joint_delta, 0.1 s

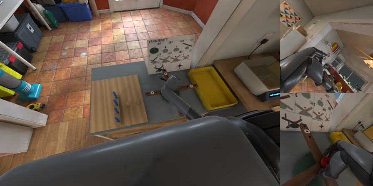R joints -8 29 -22 101 -14 -80 89, 457 -364 98, 0 0 -100, 49 -87 1, 47, tips 17 14 124, 26 78 125, 6 78 124, -13 40 67. L joints -14 61 69 133 -138 64 -71, 435 460 773, 99 -14 1, -13 -96 -24, 96, tips 17 13 122, 29 -106 123, 6 -107 125, -18 -107 121. Torso joints 841. Base. Head -13 62. Camera 112 -15 777, 46 -11 -88, -23 -97 0

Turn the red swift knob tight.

R443639482556608721317501t500500500i500501500r500500500 L499499499501499500501500 B500500500
